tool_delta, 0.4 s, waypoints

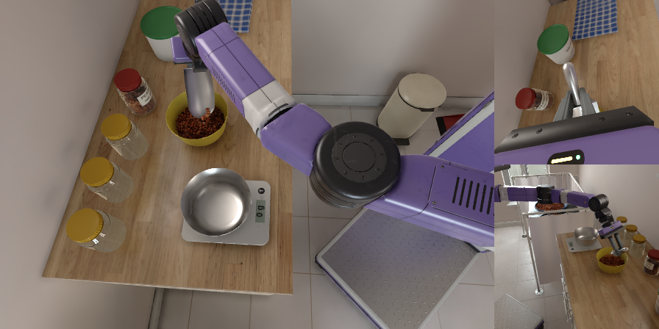R -165 533 559, -28 80 53, 96 18 22, 17. Camera 710, -5 90 43, 100 5 0

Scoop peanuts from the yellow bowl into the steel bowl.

R491461496509505468484
